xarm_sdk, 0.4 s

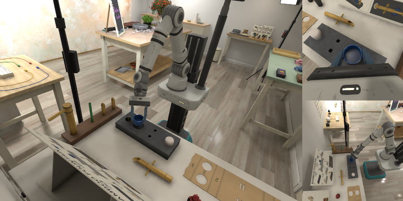R 601 53 86, 54 42 -73, 61 -79 0, 57. Base. Camera 1109 433 647, -70 -44 -56, -58 81 10
arm.set_servo_cartesian([601.2, 53.2, 86.3, 179.9, -43.1, 37.7])
arm.set_gripper_position(438)
base.move(0.0, 0.0, 0.0)

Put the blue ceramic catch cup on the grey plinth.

arm.set_servo_cartesian([600.1, 54.6, 77.4, 179.5, -43.1, 38.7])
arm.set_gripper_position(357)
